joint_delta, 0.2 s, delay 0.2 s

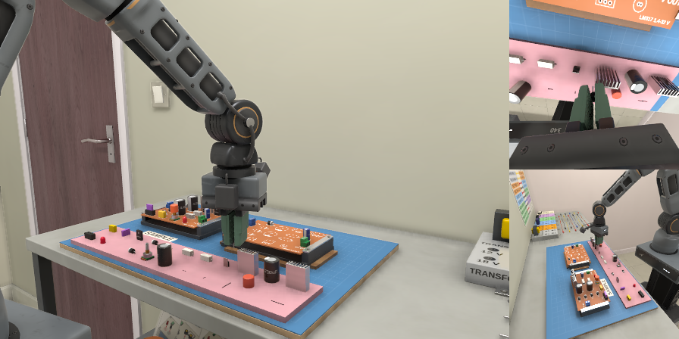R joints 27 18 116 0 46 -37, 414 -182 87, 0 0 -100, 17 -98 0, 7. Torso joints 493. Base. Camera -141 -496 306, 88 44 -17, 44 -90 -1

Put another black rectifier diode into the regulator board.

R423638284502576153493 B500500500
